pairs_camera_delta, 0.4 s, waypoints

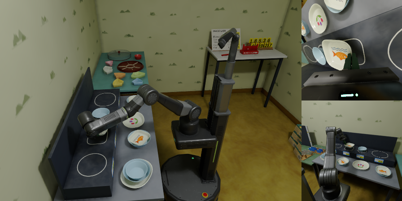R -337 212 1315, 4 49 87, -9 87 -48, 2. Base. Camera 1055, -1 -84 -54

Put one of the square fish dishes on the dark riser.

position x=-2 y=+29 z=-1 rotation rx=+2.5 ry=-7.9 rz=-6.1 grip=-2 | base forward=+0 left=+0 turn_left=+0.0
